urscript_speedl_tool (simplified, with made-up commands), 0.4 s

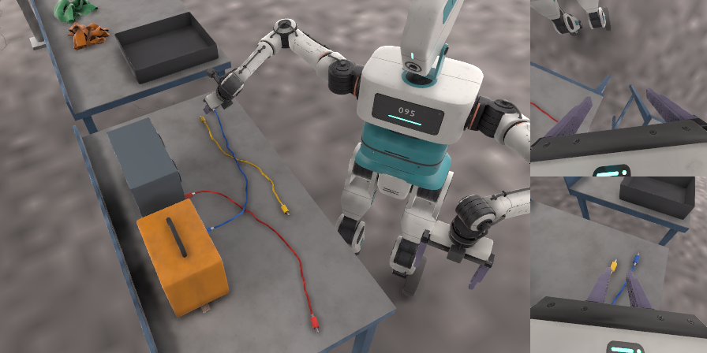R -270 1134 1360, -43 77 47, 75 1 66, 36. L 409 1051 570, 0 100 0, 88 0 -48, 128. Base. Camera 2093, -4 75 66, 100 5 0

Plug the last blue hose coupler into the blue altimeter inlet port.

right: speedl(in_tool([0.060, 0.106, 0.113, -0.37, 0.08, 0.43]), a=5)
right: rq_move(183)
left: speedl(in_tool([0.000, 0.000, 0.000, 0.00, 0.00, 0.00]), a=5)
left: rq_move(0)
set_base([0.000, 0.000, 0.000])
